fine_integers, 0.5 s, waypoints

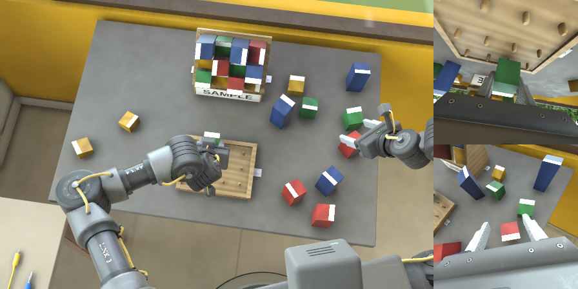R 492 -319 120, 60 23 -76, 36 -93 0, 70. L 566 58 64, 61 -24 -76, 36 93 0, 43. Base. Camera 60 156 1366, 36 -8 -93, -23 -97 0
49202,-31867,12038,-27896,-5159,-10246,7000,56601,5846,6447,4525,23971,-1647,4313,0,0,0

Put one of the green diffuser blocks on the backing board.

49137,-31943,12051,-27896,-5158,-10245,7000,56601,5846,5047,4539,24036,-1659,2633,0,1,0
